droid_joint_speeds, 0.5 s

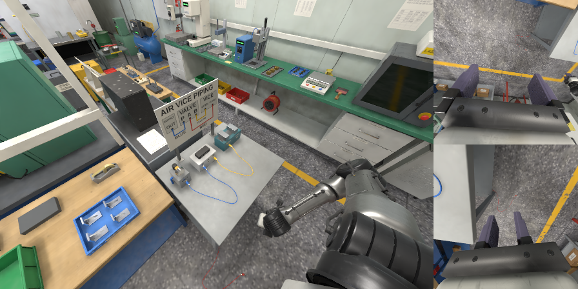R joints -14 67 -53 136 15 -77 140, 148 -321 955, 6 -14 -99, -94 -34 0, 31. L joints 100 68 -77 121 105 -107 56, 404 331 1397, 0 0 -100, 0 -100 0, 94. Torso joints 572. Base. Camera 213 -56 1717, 44 -47 -77, -73 -69 0

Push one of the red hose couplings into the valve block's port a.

[-0.09, -0.13, -0.02, -0.06, -0.13, -0.05, 0.16, 0.66, 0.00, 0.00, 0.00, 0.00, 0.00, 0.00, 0.00, 0.00, 0.000, -0.001, 0.000, 0.000]
